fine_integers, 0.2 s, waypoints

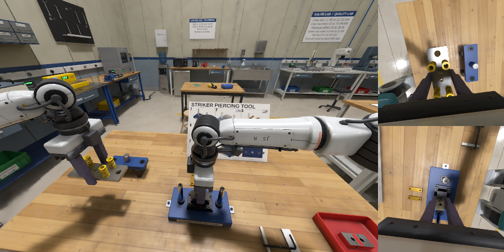R 414 -3 82, 1 0 -100, -100 -2 -1, 30. L 406 334 158, 0 0 -100, 100 2 0, 58. Base. Camera 160 10 500, 86 9 -51, 11 -99 0
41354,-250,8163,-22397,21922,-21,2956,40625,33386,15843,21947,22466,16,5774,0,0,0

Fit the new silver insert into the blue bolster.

41266,-361,8113,-22301,22019,-21,1963,40573,33347,16150,21936,22465,39,4758,-16,1,-2
